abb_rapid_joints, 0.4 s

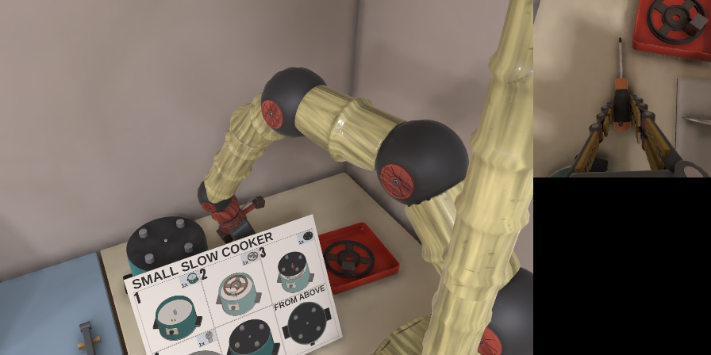R joints -14 42 35 70 -32 40 -55, 663 61 28, 3 -34 -94, -100 -9 0, 33. Torso joints 273. Base. Camera -181 456 976, 71 -37 -59, -48 -87 -4
MoveAbsJ [-14.0,42.2,35.2,69.7,-32.0,40.1,-55.3], vmax, fine, tool0;
g_MoveTo 32.9;
Set_torso [272.7];
Set_base [0.0,0.0,0.0];

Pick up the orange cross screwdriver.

MoveAbsJ [-9.4,36.9,33.1,75.6,-16.6,35.5,-74.6], vmax, fine, tool0;
g_MoveTo 28.9;
Set_base [0.1,0.0,0.0];
